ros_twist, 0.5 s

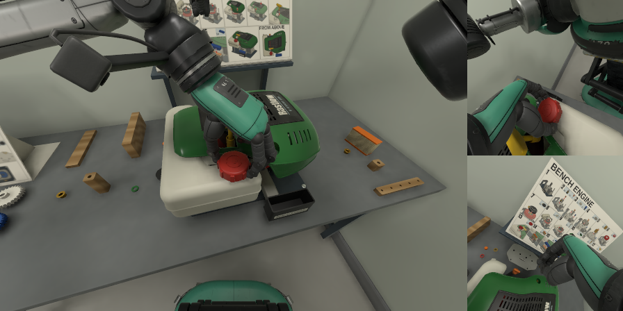R 581 61 413, 2 1 -100, 98 19 2, 0, tips 15 42 119, 25 49 125, 5 47 124, -10 44 55, -22 42 50. L 351 -6 238, 0 1 -100, 35 94 1, 50, tips 15 -9 125, 24 -73 126, 6 -74 125, -10 -40 65, -21 -39 60. Base. Head 0 35. Camera 184 0 447, 66 0 -75, 0 -100 0

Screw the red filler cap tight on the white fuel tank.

right_twist: {linear: {x: 0.000, y: 0.000, z: 0.000}, angular: {x: 0.00, y: 0.00, z: 0.00}}
right_gripper: {position: 0.000}
right_thumb: {thumb_x: 0.010, thumb_y: 0.064, thumb_z: -0.032}
right_index: {index_x: -0.011, index_y: -0.034, index_z: -0.019}
right_middle: {middle_x: -0.003, middle_y: -0.031, middle_z: -0.022}
right_ring: {ring_x: 0.000, ring_y: -0.002, ring_z: 0.005}
right_little: {little_x: 0.002, little_y: -0.003, little_z: 0.007}
left_twist: {linear: {x: -0.002, y: 0.001, z: 0.000}, angular: {x: -0.01, y: 0.00, z: -0.79}}
left_gripper: {position: 0.032}
left_thumb: {thumb_x: 0.001, thumb_y: -0.024, thumb_z: -0.004}
left_index: {index_x: 0.000, index_y: 0.016, index_z: -0.004}
left_middle: {middle_x: 0.000, middle_y: 0.016, middle_z: -0.004}
left_ring: {ring_x: 0.000, ring_y: 0.000, ring_z: -0.009}
left_little: {little_x: 0.002, little_y: -0.002, little_z: -0.005}
cmd_vel: {linear: {x: 0.000, y: 0.000}, angular: {z: 0.000}}
head: {pan: 0.00, tilt: 0.00}
